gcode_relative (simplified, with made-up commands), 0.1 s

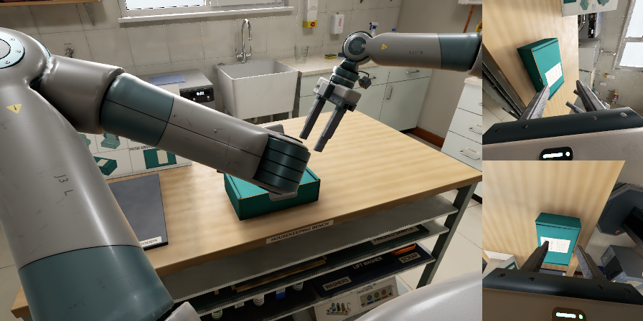R 652 -136 175, -1 42 -91, -100 -5 -1, 70. L 535 20 206, 82 -29 -50, 53 3 85, 70. Base. Camera 17 220 539, 84 -20 -51, -26 -97 -5

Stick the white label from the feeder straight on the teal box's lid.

M2
